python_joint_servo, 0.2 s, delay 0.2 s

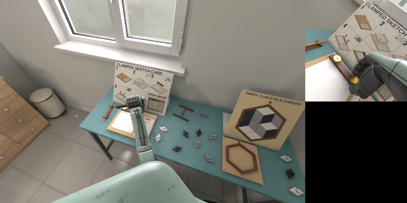R joints -84 23 101 -11 -88 15, 168 613 801, 0 -1 -100, 42 91 -1, 33, tips 20 30 149, 31 82 150, 8 82 149, -13 50 74. Torso joints 521. Base. Head 68 48. Camera 59 73 1500, 25 62 -74, 93 -37 0
arm.servo_j([-1.464, 0.397, 1.757, -0.200, -1.542, 0.269])
arm.gripper.move(0.033)
arm.move_thumb(0.020, 0.030, 0.149)
arm.move_index(0.031, 0.082, 0.150)
arm.move_middle(0.008, 0.082, 0.149)
arm.move_ring(-0.013, 0.050, 0.074)
torso.move(0.521)
base.move(0.000, 0.000, 0.000)
head.move(1.188, 0.838)

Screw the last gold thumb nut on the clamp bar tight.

arm.servo_j([-1.314, 0.430, 1.699, 0.263, -1.538, -0.377])
arm.move_thumb(0.019, 0.030, 0.149)
arm.move_middle(0.008, 0.083, 0.149)
arm.move_ring(-0.013, 0.049, 0.079)
